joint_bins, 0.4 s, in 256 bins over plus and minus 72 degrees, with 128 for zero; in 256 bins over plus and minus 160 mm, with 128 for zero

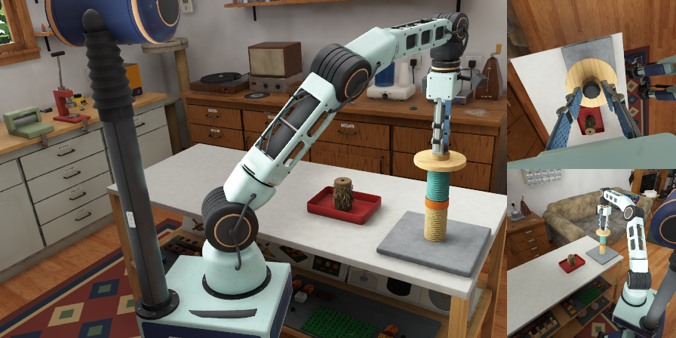R joints 64 39 34 55 -21 91 71, 429 -436 298, 0 0 -100, -95 31 0, 45. Torso joints 284. Base. Camera -746 -307 726, 88 28 -38, 26 -96 -9

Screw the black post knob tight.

133 131 141 128 119 130 51 82 129 128 128 128
